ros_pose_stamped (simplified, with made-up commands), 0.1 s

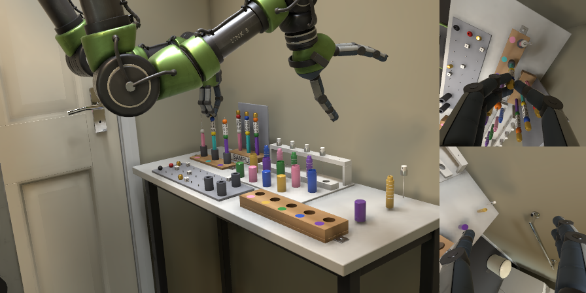R 579 -348 300, 78 -24 -58, 47 -39 79, 126, tips 0 -75 146, 12 74 147, -12 74 147. L 657 294 171, 0 0 -100, 94 33 0, 1, tips 0 10 145, 12 -10 147, -12 -6 145. Base. Camera -174 -952 416, 55 80 -24, 81 -58 -7
right_pose: {position: {x: 0.5785, y: -0.3481, z: 0.2997}, orientation: {x: 0.771, y: 0.440, z: 0.317, w: 0.334}}
right_gripper: {position: 0.1261}
right_thumb: {thumb_x: 0.0000, thumb_y: -0.0749, thumb_z: 0.1456}
right_index: {index_x: 0.0115, index_y: 0.0737, index_z: 0.1467}
right_middle: {middle_x: -0.0115, middle_y: 0.0737, middle_z: 0.1467}
left_pose: {position: {x: 0.6567, y: 0.2943, z: 0.1708}, orientation: {x: 0.580, y: 0.815, z: 0.002, w: 0.000}}
left_gripper: {position: 0.0007}
left_thumb: {thumb_x: 0.0000, thumb_y: 0.0097, thumb_z: 0.1449}
left_index: {index_x: 0.0115, index_y: -0.0105, index_z: 0.1466}
left_middle: {middle_x: -0.0115, middle_y: -0.0057, middle_z: 0.1453}
base: {forward: 0.0000, left: 0.0000, turn_left: 0.000}

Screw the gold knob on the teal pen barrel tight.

right_pose: {position: {x: 0.5783, y: -0.3481, z: 0.2998}, orientation: {x: 0.771, y: 0.440, z: 0.317, w: 0.334}}
right_index: {index_x: 0.0115, index_y: 0.0736, index_z: 0.1468}
right_middle: {middle_x: -0.0115, middle_y: 0.0736, middle_z: 0.1468}
left_pose: {position: {x: 0.6562, y: 0.2944, z: 0.1709}, orientation: {x: 0.579, y: 0.815, z: 0.001, w: 0.001}}
left_gripper: {position: 0.0000}
left_thumb: {thumb_x: 0.0000, thumb_y: 0.0054, thumb_z: 0.1436}
left_index: {index_x: 0.0115, index_y: -0.0044, index_z: 0.1444}
left_middle: {middle_x: -0.0115, middle_y: -0.0044, middle_z: 0.1452}
base: {forward: 0.0000, left: 0.0001, turn_left: 0.000}
